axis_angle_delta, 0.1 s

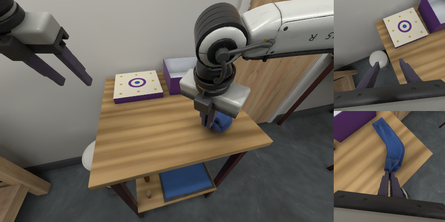R 413 -123 70, 24 -20 -95, -63 -78 1, 6. L 475 257 176, 42 0 -91, -1 -100 0, 66. Base. Head 0 44. Camera 152 0 366, 72 0 -69, 0 -100 0

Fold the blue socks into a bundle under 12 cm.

right position: 2.6 -2.0 1.7; rotation: 0.39 0.61 0.69 11.5; gripper: 0.6
left position: 0.0 0.0 0.0; rotation: 0.70 0.50 0.51 0.1
base: 0.0 0.0 0.0
